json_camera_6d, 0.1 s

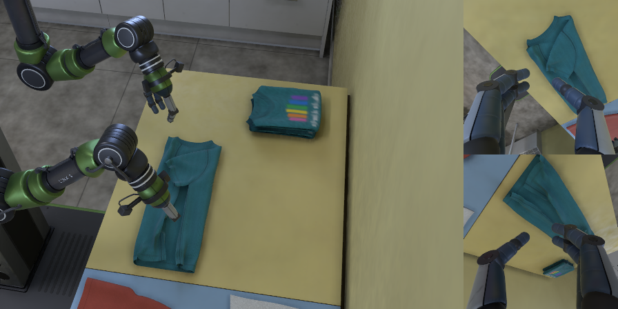R -158 124 1256, 12 43 90, -69 -61 39, 35, tips 0 -27 146, 12 25 147, -12 26 147. L -183 -115 1453, 5 64 77, 64 57 -52, 35, tips 0 27 146, 12 -26 147, -12 -25 147. Base. Camera 1994, 0 -63 -77
{"right": {"position": [-0.158, 0.124, 1.256], "rotation": [-0.714, 0.665, -0.218, -0.689, -0.613, 0.387], "gripper": 0.035, "thumb": [0.000, -0.027, 0.146], "index": [0.012, 0.025, 0.147], "middle": [-0.012, 0.026, 0.147]}, "left": {"position": [-0.183, -0.115, 1.453], "rotation": [0.765, -0.517, 0.383, 0.642, 0.567, -0.517], "gripper": 0.035, "thumb": [0.000, 0.027, 0.146], "index": [0.012, -0.026, 0.147], "middle": [-0.012, -0.025, 0.147]}, "base": [0.000, 0.000, 0.000]}

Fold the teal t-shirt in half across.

{"right": {"position": [-0.152, 0.131, 1.252], "rotation": [-0.793, 0.607, -0.051, -0.581, -0.730, 0.359], "gripper": 0.035, "thumb": [0.000, -0.026, 0.146], "index": [0.012, 0.026, 0.147], "middle": [-0.012, 0.026, 0.147]}, "left": {"position": [-0.184, -0.109, 1.451], "rotation": [0.776, -0.511, 0.370, 0.628, 0.572, -0.527], "gripper": 0.035, "thumb": [0.000, 0.027, 0.145], "index": [0.012, -0.026, 0.147], "middle": [-0.012, -0.026, 0.147]}, "base": [0.000, 0.000, 0.000]}
